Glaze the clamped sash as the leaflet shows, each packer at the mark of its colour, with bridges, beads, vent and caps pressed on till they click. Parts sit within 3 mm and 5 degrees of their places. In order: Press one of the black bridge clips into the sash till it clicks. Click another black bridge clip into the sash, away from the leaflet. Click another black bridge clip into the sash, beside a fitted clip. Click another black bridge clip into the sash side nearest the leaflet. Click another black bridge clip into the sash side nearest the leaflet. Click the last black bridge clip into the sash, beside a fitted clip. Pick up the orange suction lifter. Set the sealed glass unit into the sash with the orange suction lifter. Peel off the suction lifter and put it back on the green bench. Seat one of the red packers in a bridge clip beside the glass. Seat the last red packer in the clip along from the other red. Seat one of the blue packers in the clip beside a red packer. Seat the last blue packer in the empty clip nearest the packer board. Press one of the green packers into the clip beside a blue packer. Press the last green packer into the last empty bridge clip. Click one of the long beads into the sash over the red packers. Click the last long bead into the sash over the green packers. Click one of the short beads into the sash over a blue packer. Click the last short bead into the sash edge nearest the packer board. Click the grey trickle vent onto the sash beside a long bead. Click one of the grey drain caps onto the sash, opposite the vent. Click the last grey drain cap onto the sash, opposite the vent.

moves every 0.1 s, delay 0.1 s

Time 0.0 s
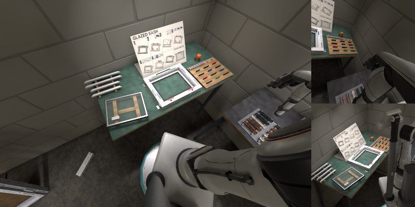C562 R639613317500600499532501595136t521485675i530648677m506649678r482650673l460647646e539527246

hold
B505498500
B516493500
B527489500
R502501502 B531488500
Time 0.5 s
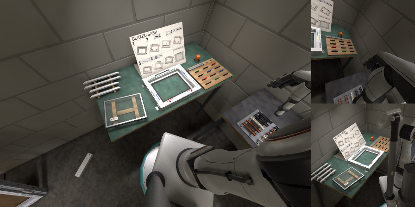C562 R639612317500600500532500595136t521485675i530648677m506649678r482650673l460647646e540527246

B523491501
hold
hold
hold
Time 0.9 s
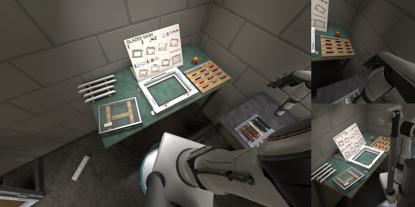C562 R639613317499600499532501595136t521485675i530648677m506649678r482650673l460647646e539527246

hold
hold
hold
hold
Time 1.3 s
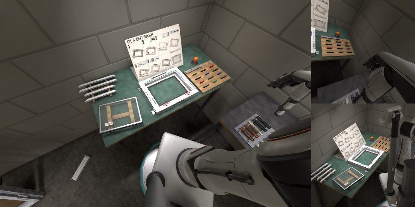C562 R639613317500600499532501595136t521485675i530648677m506649678r482650673l460647646e540527246

hold
Ri498500500m500486500r500495501
Ri495500500m500451489r500467498l502482507
Ri493500499m502423457r502419471l506440504
Ri494500499m503433436r503417436l510413472
Rm504465448r503449428l508432436
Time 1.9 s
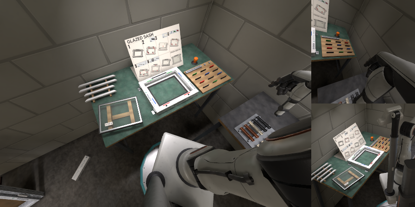C562 R639613317500600499532501595103t521484675i523648676m507571636r484570643l466584648e539527246

Rm501491475r501487452l503471440
Rm500497490r501500482l500498467
Rm500500493r500501495l501501494
Rl501500497
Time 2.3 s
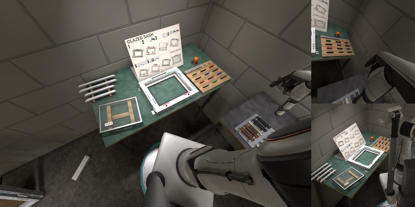C562 R639613317500600499532501595099t521484675i522648676m509561608r486557595l469555588e539527246

R496502505500501500500t500504501i500496502r500500499l501501497
R488508518498504501500t500503501i500493503m500500499r500500499
R479513530497508501500t500501500i500492502
R473517539496510501500t500503501i500493501
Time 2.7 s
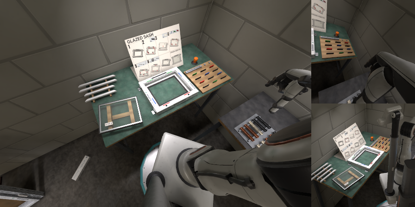C562 R634616324498600496538504592092t521487676i522640679m509562605r486557594l470556585e539527245

R470518545496511502500t500509500i500496499
R470519546496512502500t500514501i500496498
R469520547497512502500
R469520546498511502500t500510500i500493499
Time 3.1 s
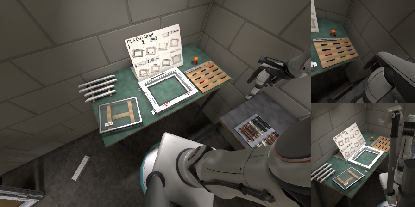C562 R621625344493599490554512583075t522500677i522631678m509562605r486557594l470556585e544527247

R467521548497512502500t500510500i500490500
R467521549498512502500t500510500i500488500
R466522550500512501500t500510500i500488500
R467523548501512500500t500509500i500488500
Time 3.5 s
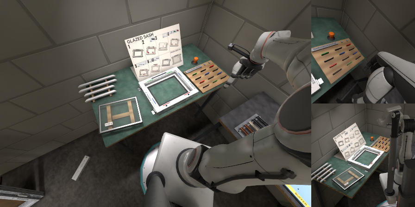C562 R607634365488598487568518571057t522512677i522618678m509562605r486557594l470556585e551528259

R466524548503513498500t500509500i500495500
R466524547505512496500t500509500i500495500
R466524545506512494500t500501500i500496500
R468527542507511492500i499500500
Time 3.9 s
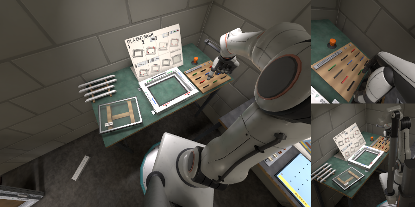C562 R592645386492599493581511558043t522521677i522610678m509562605r486557594l470556585e552532276

R470529538508510491500t500502500i500498500
R478530527506507493500t500505500i500498500
R489529514504503496500t500506500
R497519504502501498500t500512498i500488498m500500498r500500498l500500498
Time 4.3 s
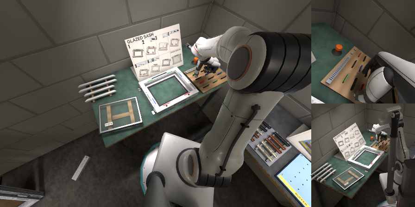C562 R584659399502600500587498549039t522524677i522608678m509562605r486557594l470556585e549538290

R500507500t500501500i499500500m500500499r500500499l500500499
R501500499501500500500m500500501r500500501l500500501
Ri500506501l500500501
Rt499500500i500501500
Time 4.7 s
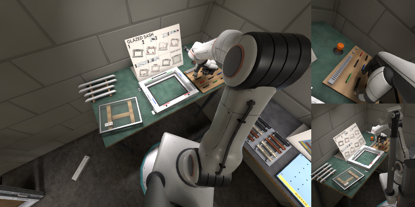C562 R583661399503600501587497549037t522526677i521607678m509562605r486557594l469556585e549539291

R500506499i500499500
R500515498500499500500t500501500l501500500
R500518498
R500512499t500502500i500498500
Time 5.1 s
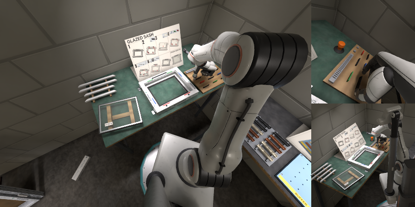C562 R583666399502600501587497549036t521526677i521607678m509562605r486557594l470556585e549540294

R500505499t500506500i500493500
hold
Rt500506500i500494500
Rt500506500i500499500
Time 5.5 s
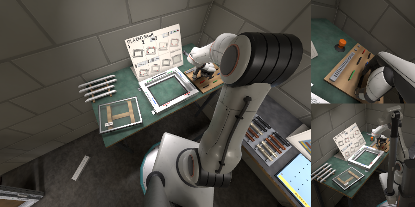C562 R583667399502600501587498550029t521530677i522602678m509562605r486557594l470556585e549541295

Rt500502499i500498499
Rt501506499i501493499m500500498r500500498l500500498
Rt501510498i501487498m500499495r500500496l501500496
Rt501513498i501486498r500500496
Rm500500495r500500496l501501496
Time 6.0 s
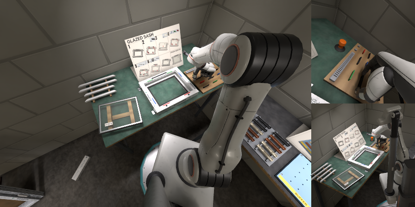C562 R583667399502600501587498549027t521531677i522600678m509561602r486557591l470556582e549541295

Rt501514497m500500495r500500496l501501496
Rr500500496
Rm500500496r500501496l500501497
R500489498m500500496r500501496l500501497
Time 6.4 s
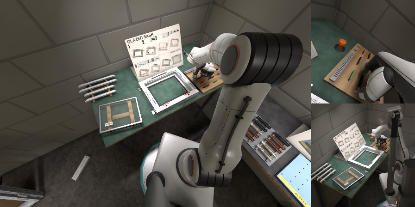C562 R583667399502600501587497550027t521532676i521600678m509561596r486557586l470557578e549541295

R500474498
R494464491i502486497m500501496r500501496l500501497
R485464481
R475475469
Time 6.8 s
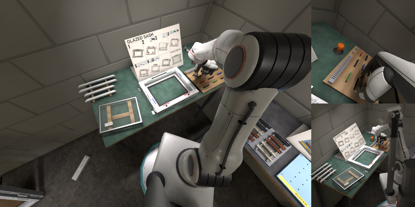C562 R581656396503600502587497549026t522533676i522600678m509562592r486558582l469558574e547535285

R467488460m500502498r499502498l500501499
R463498456
R462500454
R463503454
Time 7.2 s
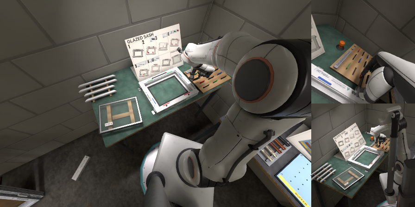C562 R567651380503600503587496549027t522533676i522600678m509564589r486560580l469560573e544530269

R465506457
R473513467t500506499i500495499r500502499
R485518481t499492503i498510503m500499504r500500503l501499502
R508494508500500500500i498510503m500498512r500497510l501497508
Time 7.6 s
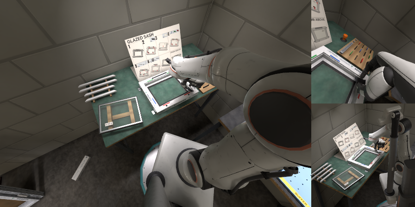C562 R553655364504600503587495549008t522546674i523586676m509564589r486561579l469560573e542528262

Rr500497510l501497508
Rt500498500
Rm500500503r500500503l500500502
Rm500500503r500500503l500500502
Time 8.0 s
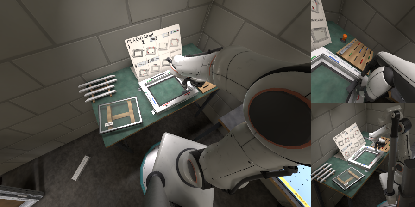C562 R556653367504600503587495549020t521537677i522596679m509562600r486558590l469556581e543528262

Rm500500503r500500503l500500502
Rm500500503r500500503l501500502
Rt506502501i500504500m500500503
Rt540521496i500525500m499502523r500498510l500500502
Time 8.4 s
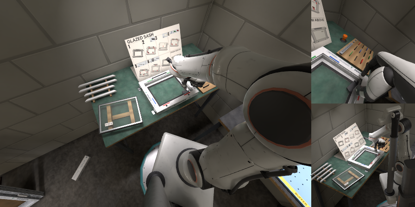C562 R556653367504600503587495549020t521537676i522596679m509561604r486557593l470556583e543528262

Rt567548479i503567488m495543567r498509545l500498519
Rt565573455i510590469m495618562r492566575l490528557
Rt527582439i513571466m498643519r490630547l476589554
Rt490566448i512533478m502604478r492629502l473609520
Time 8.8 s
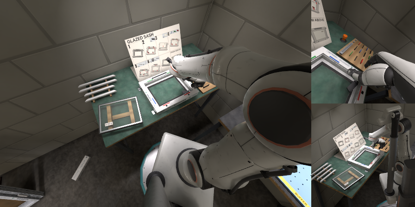C562 R556653367504600503587495549042t598596646i528678660m503640681r481592663l467566628e543528262

Rt482536471i507512489l482586480
Rt489510494i502500501m501507494l495535478
Rt499489509i492469524m499470518r500492505l500508493
Rt492468518i487422539m499404522r503439524l504471518
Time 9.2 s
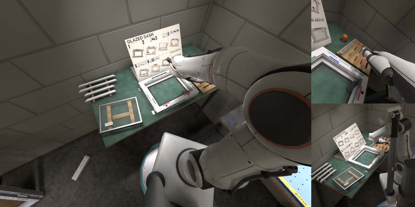C562 R556653367504600503587495549036t583645608i536696646m506708654r476697647l442670625e543528262

Rt477450516i489388528m502364475r508378498l515413516
Rt458438501i497406508m504393435r509379445l523391475
Rt460448493i501447495m504452436r506428430l519422442
Rt474471492i501482496l513473451
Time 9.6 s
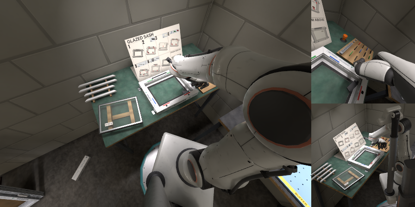C562 R556653367504600503587495549000t551585623i524579680m508565623r484562626l460564624e543528262

Rt487487497i500493498m500499491r501498488l504497481
Rt496497496i500496499r501500492l501500493
R499507499500500501500t498497497i500498499
R497518499499500502500t498499498i500499500r500501495
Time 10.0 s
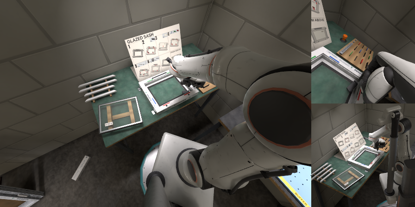C562 R556653367504600503587495549000t532563617i524569677m509562606r486557597l468554587e543528263

R496526498498500503500t498499498
R496526498498500503500
R497521498i500499500
R499516499
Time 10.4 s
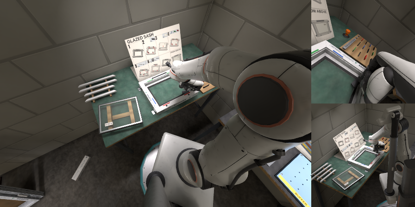C562 R554664366500600500587500549000t530562614i524569677m509562606r486557594l469555585e541530270

R500510499
hold
hold
hold
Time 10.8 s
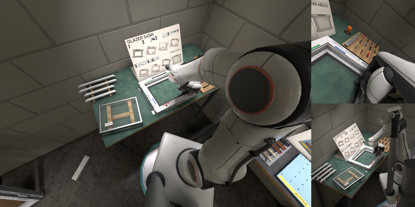C562 R553668366500600500587500549000t530562614i525567676m509562606r486557594l469555585e541531272

R500500499
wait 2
R501500499
R501501499
R500501499
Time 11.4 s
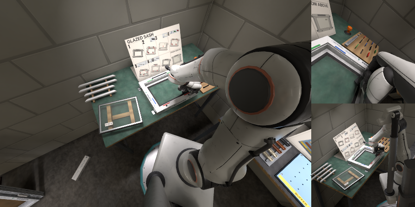C562 R553668366500600500587500549000t530562614i525567676m509562606r486557594l469555585e541531272

R498500499
R497500499
R497501499
R497501499
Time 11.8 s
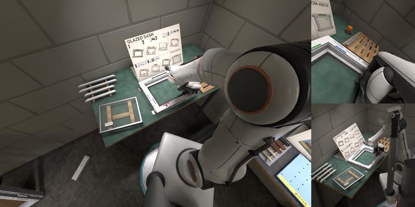C562 R552668366500600500587500549000t530562614i525567676m509562606r486557594l469555585e540531273

R497501498
R497501498i500502501
R497501499
R497501499
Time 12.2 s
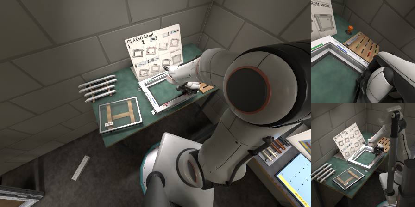C562 R551668366500600501587499549000t530562614i524569677m509562606r486557594l469555585e540531273

R497501500
R497502500i500499500
R496502500i500498499
R497501499
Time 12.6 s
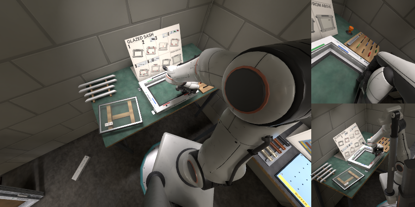C562 R549668366500600500587499549000t530562614i524569677m509562606r486557594l469555585e540531273

R497499500
R496499501
R495500501t500501500i500502501
R494501501
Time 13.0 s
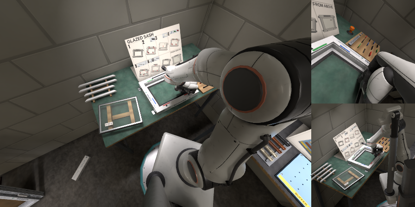C562 R548669367500600500587500549000t530562614i525565676m509562606r486557594l469555585e539531274

R494501501
R493501501i499502501
R491501502
R490501503
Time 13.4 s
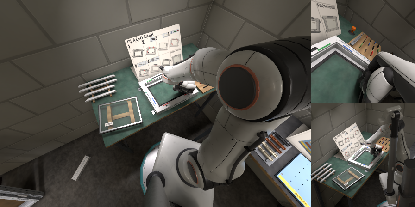C562 R544669367500600500587500549000t530563614i525567677m509562606r486557594l469555585e538532276

R490501503
R489501504
R488501504
R487501505
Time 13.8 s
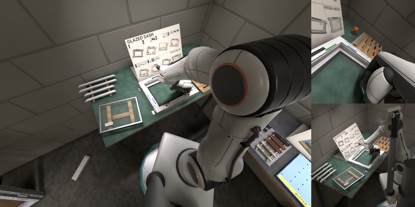C562 R539670369500600500587500549000t530563614i524568677m509562606r486557594l469555585e535533278

R486501506
R486501506
R487500506
R490500504
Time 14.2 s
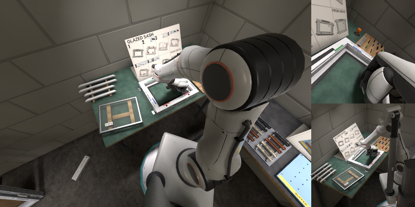C562 R533671372501600500587499549000t530563614i524568677m509562606r486557594l469555585e533535281

R493500503
R496500501
hold
R500500499i500498500
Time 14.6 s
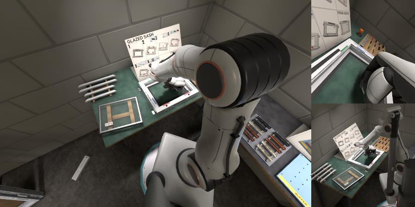C562 R530671374500600500587499549000t530563614i524568677m509562606r486557594l469555585e532535282

hold
Ri500499500
R502497499i500501500
R506488498i500502501
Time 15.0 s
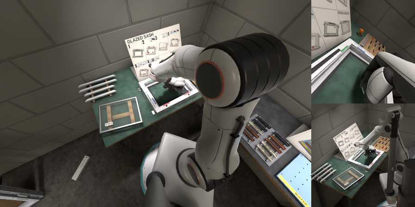C562 R530671374500600500587500549000t530563614i525566676m509562606r486557594l469555585e532535282

R513481496
R525484492
R537493488
R541497487
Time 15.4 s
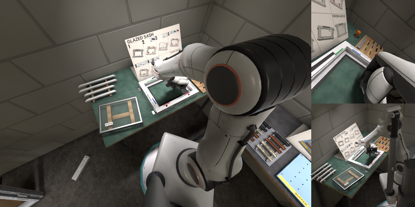C562 R538666371500600500587500549000t530563614i525568677m509562606r486557594l469555585e537532275

R539498488500500500500
R526504492
R514509496
R505507498
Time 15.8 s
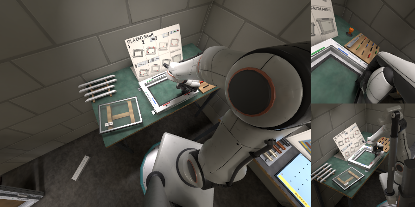C562 R551667367499600500587501550000t530563614i525568677m509562606r486557594l469555585e541531272

hold
hold
hold
hold
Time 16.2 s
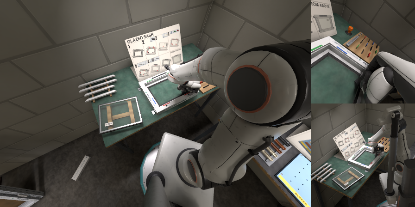C562 R552668367500600500587500550000t530563614i525568677m509562606r486557594l469555585e541531273

hold
R501499499
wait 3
R500500499
R500502499
R501504499
R501504499i500499500
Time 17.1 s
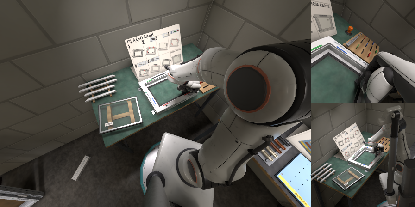C562 R552668367500600500587500550000t530563614i525568677m509562606r486557594l469555585e540531273

R500499499
Ri499501500
hold
hold
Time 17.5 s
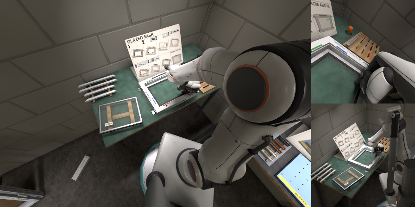C562 R552668367500600500587500550000t530563614i525566676m509562606r486557594l469555585e540531273

hold
Ri500502501
hold
hold
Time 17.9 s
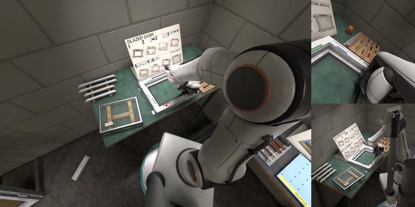C562 R552668367500600500587500550000t530563614i525566676m509562606r486557594l469555585e540531273

hold
hold
R501500499
R501502499
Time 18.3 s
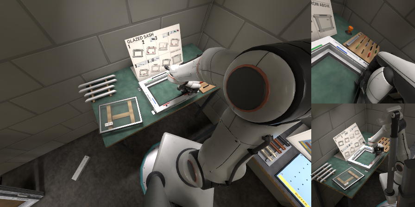C562 R552668367500600500587500550000t530563614i525567677m509562606r486557594l469555585e540531273

R500504499
R500505499i499502500
R499504499i499502501
R498503499i500501500
